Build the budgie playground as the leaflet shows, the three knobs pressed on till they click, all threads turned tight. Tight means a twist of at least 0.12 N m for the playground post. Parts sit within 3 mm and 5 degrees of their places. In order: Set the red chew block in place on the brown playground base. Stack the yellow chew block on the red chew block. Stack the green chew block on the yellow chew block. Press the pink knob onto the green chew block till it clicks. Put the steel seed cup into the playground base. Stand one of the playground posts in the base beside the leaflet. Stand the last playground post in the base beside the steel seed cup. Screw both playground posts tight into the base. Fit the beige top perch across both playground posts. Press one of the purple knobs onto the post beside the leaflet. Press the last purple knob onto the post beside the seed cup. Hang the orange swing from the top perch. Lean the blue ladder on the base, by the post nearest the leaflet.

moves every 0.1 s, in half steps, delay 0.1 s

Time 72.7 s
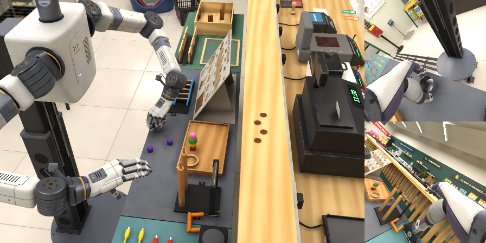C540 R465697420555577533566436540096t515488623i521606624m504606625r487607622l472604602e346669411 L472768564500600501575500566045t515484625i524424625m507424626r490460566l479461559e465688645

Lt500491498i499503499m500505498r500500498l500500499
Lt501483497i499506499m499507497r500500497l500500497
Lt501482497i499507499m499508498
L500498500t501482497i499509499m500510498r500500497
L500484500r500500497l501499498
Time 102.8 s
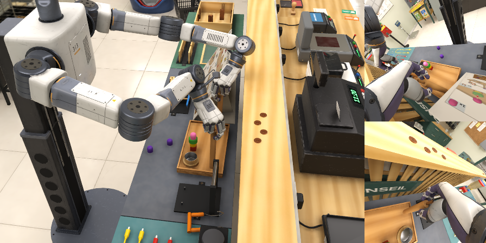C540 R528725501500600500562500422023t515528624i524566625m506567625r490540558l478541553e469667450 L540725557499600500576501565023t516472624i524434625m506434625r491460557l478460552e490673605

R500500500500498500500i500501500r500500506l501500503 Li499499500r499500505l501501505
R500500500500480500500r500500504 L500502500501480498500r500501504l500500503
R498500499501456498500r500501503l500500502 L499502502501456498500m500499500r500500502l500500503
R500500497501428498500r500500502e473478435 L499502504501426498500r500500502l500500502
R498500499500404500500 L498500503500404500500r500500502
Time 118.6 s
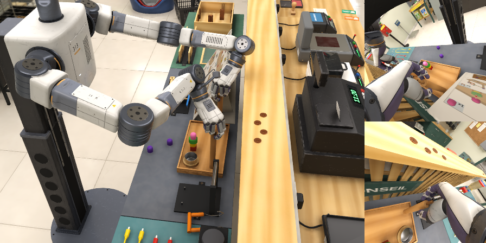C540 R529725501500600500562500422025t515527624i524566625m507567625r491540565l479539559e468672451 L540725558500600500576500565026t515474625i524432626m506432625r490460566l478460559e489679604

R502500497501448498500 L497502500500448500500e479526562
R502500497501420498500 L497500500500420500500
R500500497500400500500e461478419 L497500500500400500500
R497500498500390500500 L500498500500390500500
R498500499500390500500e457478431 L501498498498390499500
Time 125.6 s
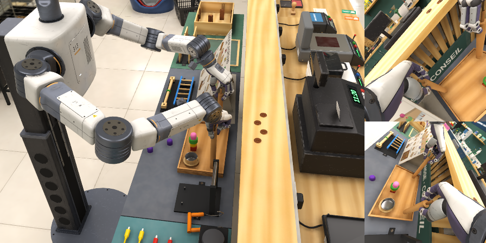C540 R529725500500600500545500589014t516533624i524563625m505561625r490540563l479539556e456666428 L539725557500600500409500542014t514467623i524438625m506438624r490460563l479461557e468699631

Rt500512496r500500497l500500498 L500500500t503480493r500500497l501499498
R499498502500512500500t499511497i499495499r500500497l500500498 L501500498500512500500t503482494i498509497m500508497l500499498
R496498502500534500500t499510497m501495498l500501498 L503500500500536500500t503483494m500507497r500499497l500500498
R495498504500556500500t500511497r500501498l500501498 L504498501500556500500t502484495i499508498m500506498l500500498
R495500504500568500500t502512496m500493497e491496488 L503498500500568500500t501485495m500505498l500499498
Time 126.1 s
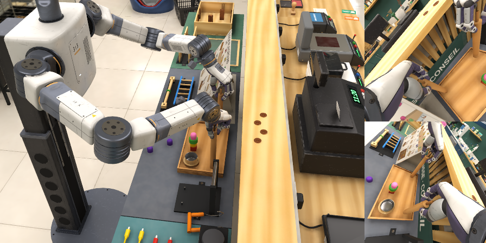C540 R529725500500600500554500584014t514532624i524562625m506562625r491540559l479540553e456665427 L540725557500600500414500552014t515467624i523438625m506439624r491460558l479460553e468698632

R498500503500574500500e494512495 L503500500501574498500t500485495i499508498r499499499
R499500502500582500500t504513496r499501499l500501499 L503500500500580500500t500486496i499507498
R500500503500588500500 L503500500500588500500t499487496m500504499r499499499l500499499
R500500503500594500500t504511497 L503500500500594500500t499488496i499506498m500503499r500499499
R500498503498602499500r500501499 L503500500500602500500
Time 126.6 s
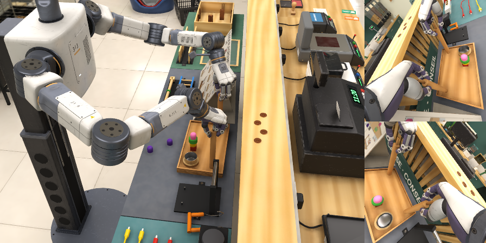C540 R528725501499600500597501525014t514533624i524562625m506562625r490541557l478541551e456668429 L540725557500600501473499596014t516468624i524438625m506439625r490458556l478458551e475691629

R500500503498610499500e543520567 L503500500499608502500t499489497r500499499
R502498501498614499500 L503500500499614502500
R502498501498608499500t501507498i499497499m500496499 L501500498500608500500t499493498i499504499m500502499
R500498503497590500500t500502500i500499500m500499500e537516580 L501500498500590500500t500499500i500501500m500501500
R500498503497560500500t500499500i500502500m500502500 L501500498502560501500t500502500i500499500m500499500
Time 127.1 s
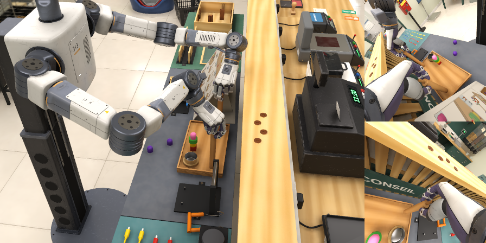C540 R528725501500600501583500444015t515532624i524562625m506562625r490542556l478541551e464672443 L540725557500600500553500585015t516467624i524437625m506438625r490457556l478458551e485683612

R502498501499508502500t500497500i500504500m500504500 L500500500502508501500t500504500i500497500m500496500
R500500500500458500500t500497500 L497500500503458500500i500497500
R500500497500418500500i500502500e471480431 L496500505500418500500
R498500499500398500500 L495500504500398500500t500501500r500501501l500500501
R501498498500390500500t501498500r500499504l500500503 L496500502500390500500t499502500m500499500r500501502l500502504
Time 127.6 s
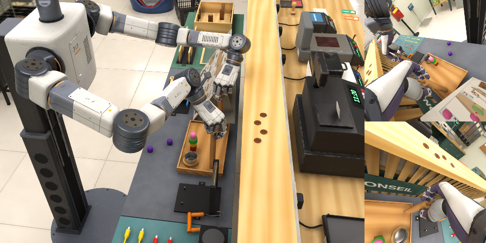C540 R529725501500600500586500448022t514529624i524566625m506566625r490542556l478541551e464672442 L540725557500600501549499587022t516471624i525434625m506434625r490457556l478458551e485684613

R501500498502392501500l500499503e457476431 L496498499498390499500i499500500r500501505l500501503
R502500497502398501500t501498500i500501500r500499503 L497498500498398499500r500501504l501502505
R501500498502406501500t500502500i500498500m500497500r500499507l501498506e478468463 L497500500498406499500t499499501i499503500m500501501r500501508l501501506
R500502500503414500500t500504500i500496500m500495500e488462476 L498500499497414500500t500496501i500506500m500504501
R502498497503420500500m500495500 L500500497497422500500t500495500
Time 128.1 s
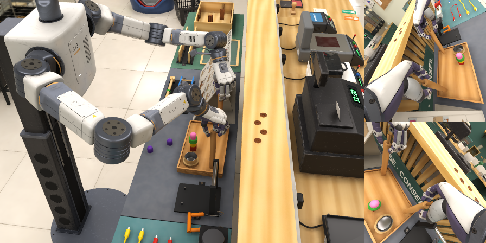C540 R529726501499600499593502536024t515527624i524566625m506566625r490541561l478540555e456665427 L540725558500600501461499592024t515473624i524434626m506433625r490459562l478460557e472693632

R504498498501424498500t501500500i500501500m500499500 L501500498500426500500t500498499i500501499m500501499l500500501
R504498498501430498500t501508498i499498499m500497498r500500499 L500502500500428500500t500494498i499502499m500502498r500500499l500500499
R503500500503436500500t501517495i499494498m500493496r500500497l500500498 L500500500500434500500t501492497i499504498m500503497r500500497l501500497
R502500501502470501500t502523492i499489497m500490495 L502500501500472500500t501487496i499507498m500506498
R500500503500518500500i499490497r500500497l501500497 L502500501500520500500t503480493i498511496m500510496r500500497
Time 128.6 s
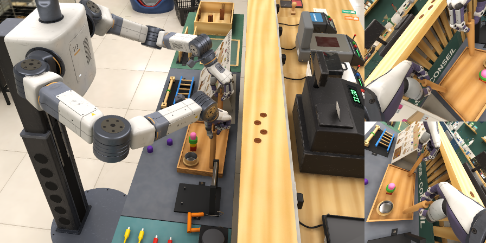C540 R529725500500600500554500584015t516531624i523563625m506561624r490540565l479539559e456665427 L539725557500600500414500550016t515468624i524437625m506436625r490460565l479461558e469697633

R500500503498554499500t501521492m500491497r500500497 L502500504500554500500t503479492i498511496m500511496r500500497l500500498
R499500504498570499500t501520493l501501498e488496486 L500500503500570500500m500509496l500500498
R499500504500574500500t501519494i498492498m499492497r500500497l500500498e491524496 L502500501500574500500t501480493r500500497l500500498
R500500503500580500500t502517494i499493498l500500498 L502500501499580502500t501481493r500500497l501499498
R500500503500588500500t503516495i499494498m500493497r500500497l500500498 L502500501499586502500t500482494i498510497m500509497l500499498
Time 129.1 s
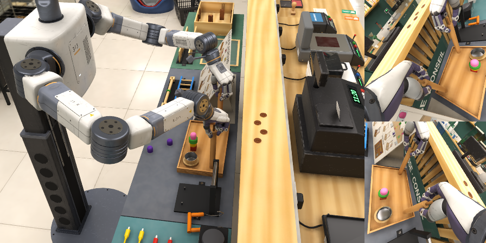C540 R529725500499600500582501558014t514532624i524561625m506561625r490540561l479540555e454665426 L539725557500600501440500580013t516466623i524438625m506437624r490460560l479460555e470694634

R502500504498596499500t503513496i499495499m500494498l500501498 L502500501500594500500t500483494i499509497m500508497r500499498l500499498
R502500504498604499500t503512496m500495498r500501498l500501498 L503500500500604500500t500484494r500499498l500499498
R502500504498610499500i499496498 L503500500500610500500t500485495
R503500502498612499500t504511497i499496498l500501499e546522582 L503500500500612500500i498508498m500507497r499499499l500499499
R502500504498606499500t502507498i500498499m500497499 L501500498500606500500t500491498i499504499m500504499r500499500
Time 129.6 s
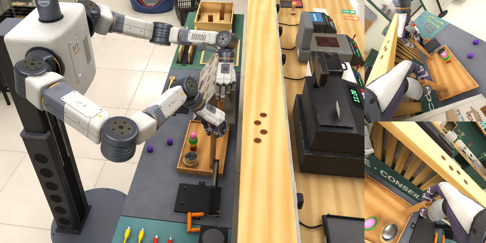C540 R529725501499600501594501467014t514531624i523561625m506561624r490541557l479540552e463672439 L540725558500600500530500595014t516467623i524439625m506437624r490459557l479459552e483685617

R502498504498588499500t500501500i500500501m500499500l500500501 L501500498500588500500t500498500i500501500m500501500r500500501l500500501
R500498503497554500500t500499500i500502501m500502500l500499501 L501500498500554500500t500501500i500498500m500498500l500501501
R500500503497500500500t501497500i500504500m500504500 L500500500503500500500t500502500i500496500m500496500
R499500502499454502500t501497500i500504500e486486462 L500502500503452500500t499502499
R498500499500416500500 L499502502501414498500m500499500
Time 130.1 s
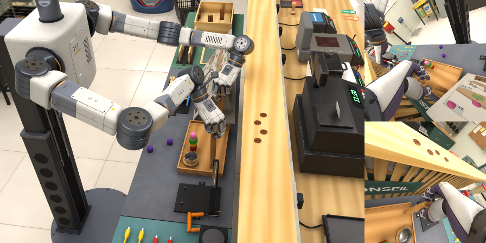C540 R529725501500600500570500428019t514530624i523563625m506564625r490541557l478540552e467675449 L540725557500600500570500571019t516470624i524436625m506435625r490459558l478459552e488680606

R498498499500396500500m500501500r500499502l501500501e459476415 L498500503500396500500
R497500498500388500500i500501500m500502500r500499504l500500503 L498500503500388500500t500502500i500499500m500500501r500501503l501501502e443542600
R500498497502390501500t501499500 L499500502498390499500m500499500r500502503l501501504
R500500497502398501500i500501500m501501500r499501505 L498500499498398499500t499502501i500499500m500499500r500501506l500501503
R501500498503408500500t501503500i500497500m501497500r500500505l501499505e478468463 L498498499498408499500t499499501i500502500m500504500r500500506l500501505
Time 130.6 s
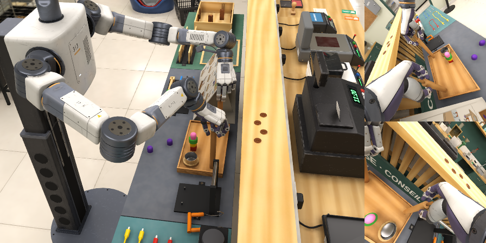C540 R529725501499600499600501505024t514527624i524567625m506567625r491540561l478540555e458669431 L540725558500600501492499600023t516472623i524434625m506434625r490460560l479460554e476690628

R501500498503414500500t500504500i500496500m500496500e491458478 L498500499498414499500t499497501i500504501e466528522
R502500497503420500500i500496500m500496500 L500500500498420499500t500496500i500504500m500504500
R502500497500426500500t500504500i500496500m500496500 L500502500498424499500t500499500i499500500m500501500e482532494
R501500498500432500500t500507498i500497499m500498499l500500499 L500500500500430500500t501493498i499502499m500504498r500500499l500500499
R502500501500436500500t501516495i499493498m500494497r500500498l500500497 L498502499500436500500t501488496i499505498m499506497r500500497l501500497
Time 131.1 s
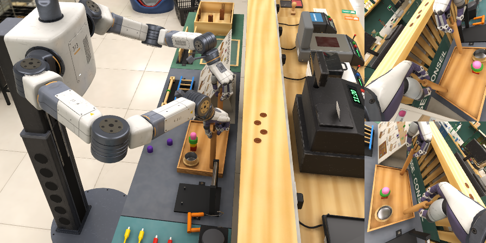C540 R529725500500600499570501571018t515530624i524563625m506563625r491540566l479539560e455663426 L540725557500600500427500568018t515470624i524437625m506436626r490460566l479461559e469696634

R502500501503474500500t502521492i498491496m499492496r500500497 L500500500500476500500t502483494i499508497m499509496
R500498503501522498500t501518494i498491497l501500497 L500500500500524500500t502483494i499508497r500500497l501499497
R499498502500558500500t501519493i498490497m500492497r500500497l501501497 L502500501500558500500t502485495i499507498r500500497l501499498
R500498503500572500500t501518494r500500497e493492490 L502498501500572500500t501488497i499505499m500506498l500499498
R500498503500578500500i499491497l500500498 L502498501500578500500r500500497l500500498
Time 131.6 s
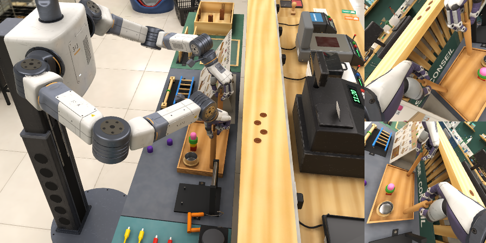C540 R529725500499600500565501576014t515532624i523562625m506561624r491540562l479539556e455664426 L539725557500600500422500563014t515467623i524438625m506438624r491460562l479460555e468697633

R500500503498584499500t503517494m500493497r499500497l500500498 L502500501500582500500t500488496i499506498l500500498
R500498503498588499500t503515495i499493498m499493498l500500498 L502500501500588500500t500487495i499507498m500507497r499500497l500499498
R500498503498596499500t503514496i499494498m499494498r500501497l500501498 L502500501500596500500t500484495i499509498m500509497r499499498l500499498
R503498502498604499500t503513496r500501498 L501500498500604500500
R503498502498610499500t503512496m500495498l500501499e545520571 L501500498500610500500r500499499l500499499
